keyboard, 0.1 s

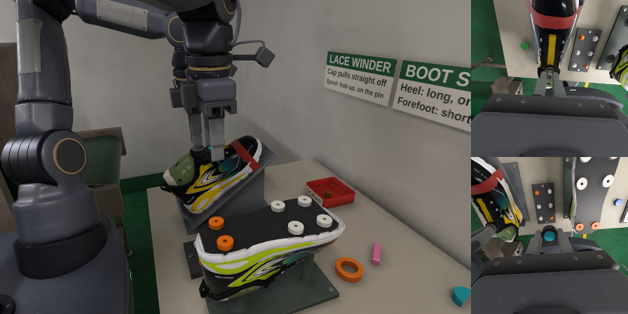R -40 188 433, 0 100 0, 33 0 -94, 31. L -93 228 583, 0 100 0, 33 0 -94, 12. Base. Camera 1247, -1 43 90, 100 2 0

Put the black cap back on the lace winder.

R> x31 L> f3 s1 x3
